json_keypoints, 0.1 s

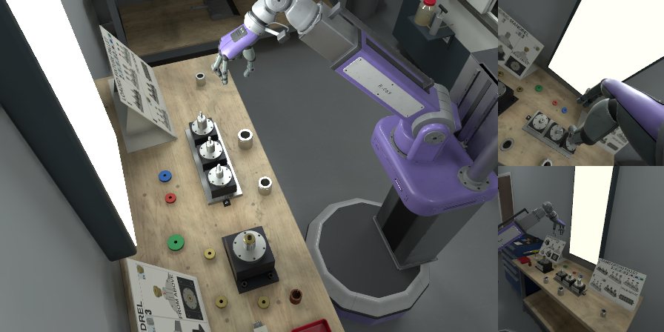R 588 -151 1335, 0 0 -100, 100 8 0, 47, tips 15 19 121, 23 80 124, 6 81 122, -8 31 76, -18 32 69. Base. Camera 767 658 2092, -15 -56 -82, -97 26 0
{"arm": {"points": [587.9, -151.9, 1454.5, 554.6, -153.8, 1334.5, 621.1, -148.8, 1334.5], "thumb": [15.3, 19.0, 121.4], "index": [23.3, 80.3, 123.6], "middle": [6.3, 81.0, 122.2], "ring": [-8.5, 30.8, 76.2], "little": [-18.2, 31.5, 68.8]}, "base": [0.0, 0.0, 0.000]}

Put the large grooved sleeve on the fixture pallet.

{"arm": {"points": [579.3, -170.8, 1400.1, 535.8, -175.7, 1280.2, 622.1, -166.9, 1280.0], "thumb": [15.4, 6.9, 122.1], "index": [23.7, 89.1, 122.6], "middle": [6.2, 88.4, 122.9], "ring": [-8.6, 31.6, 78.1], "little": [-17.8, 32.4, 70.5]}, "base": [-0.1, 0.3, 0.000]}
